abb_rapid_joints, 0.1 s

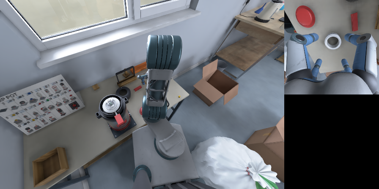R joints -23 35 4 133 0 44 22, 482 12 153, -1 0 -100, 84 -55 -1, 110, tips 0 -64 157, 64 0 157, 0 64 158, -64 0 157. Torso joints 588. Base. Camera 9 153 786, 53 -8 -84, -14 -99 0
MoveAbsJ [-23.4,34.7,4.0,132.7,-0.1,43.8,21.8], vmax, fine, tool0;
g_MoveTo 109.8;
Set_thumb [0.0,-64.5,157.4];
Set_index [63.9,0.0,157.2];
Set_middle [0.0,64.4,157.6];
Set_ring [-64.2,0.0,157.5];
Set_torso [587.7];
Set_base [0.0,0.0,0.0];

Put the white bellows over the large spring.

MoveAbsJ [-21.6,34.1,12.7,133.0,0.0,34.1,20.7], vmax, fine, tool0;
g_MoveTo 110.3;
Set_thumb [0.0,-64.6,157.4];
Set_index [64.2,0.0,157.2];
Set_middle [0.0,64.2,157.5];
Set_ring [-65.0,0.0,157.1];
Set_base [0.1,0.0,0.0];
